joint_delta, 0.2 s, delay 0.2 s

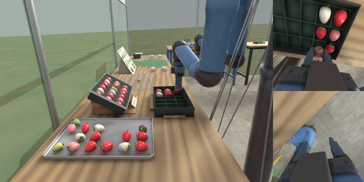R joints 36 -9 123 0 -114 -37, 308 -383 90, 0 0 -100, 1 -100 0, 71. L joints -46 1 111 0 -111 76, 323 -40 78, 0 0 -100, 50 -87 0, 32. Torso joints 767. Base. Camera -52 935 421, 54 -77 -34, -83 -55 -5

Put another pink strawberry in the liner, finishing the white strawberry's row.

L501489451500560499499 B500500500
